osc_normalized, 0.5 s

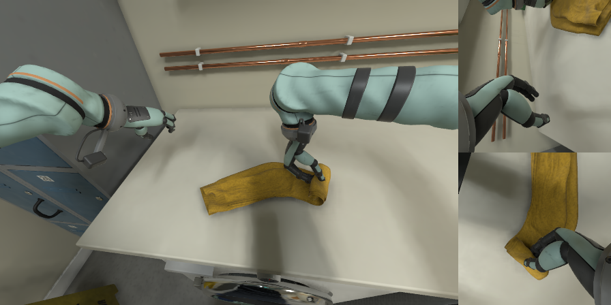R 507 -91 34, -26 -78 -58, 18 55 -82, 6, tips 13 30 105, 18 48 106, 3 48 106. L 524 297 115, 47 34 -82, -67 74 -7, 39, tips 12 -13 105, 18 -65 105, 3 -65 106. Base. Head 15 24. Camera 254 25 329, 70 23 -67, 24 -97 -8

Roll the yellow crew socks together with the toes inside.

[0.006, 0.017, -0.015, -0.095, 0.032, 0.010, 1.00, 0.000, 0.000, 0.000, 0.000, 0.000, 0.000, 0.000, 0.000, 0.000, 0.000, 0.000, 0.000, 0.000, 0.000, 0.000, 0.03, 0.000, 0.000, 0.000, 0.000, 0.000, 0.000, 0.000, 0.000, 0.000, 0.000, 0.000, 0.000, 0.000, 0.000]
